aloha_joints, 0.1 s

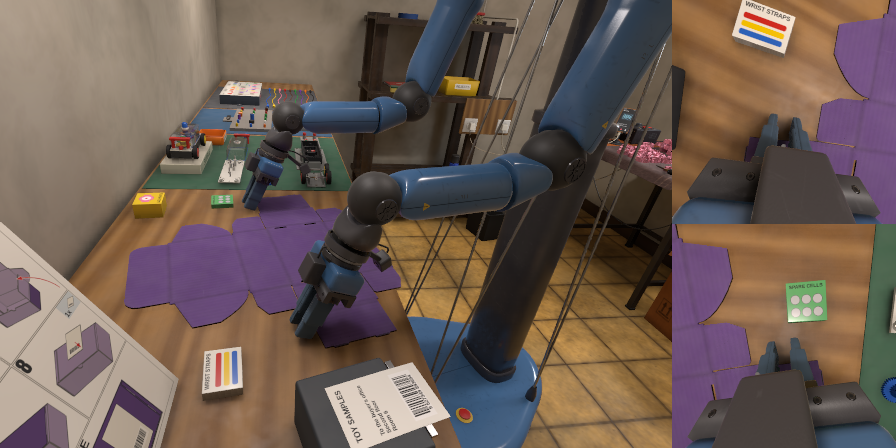R joints 1 12 78 0 -65 -1, 606 -221 17, 43 0 -90, 0 -100 0, 20. L joints 0 12 78 0 -65 -1, 606 218 17, 43 0 -90, -1 -100 0, 20. Torso joints 756. Base. Camera 752 641 441, -35 -80 -48, -93 37 7
[0.005, 0.212, 1.367, 0.003, -1.134, -0.012, 0.21, 0.012, 0.213, 1.366, 0.003, -1.138, -0.010, 0.21, 0.756, 0.000, 0.000, 0.000]

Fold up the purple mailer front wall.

[0.006, 0.129, 1.469, 0.003, -1.158, -0.014, 0.21, 0.013, 0.128, 1.475, 0.003, -1.167, -0.011, 0.21, 0.756, 0.000, 0.000, 0.000]
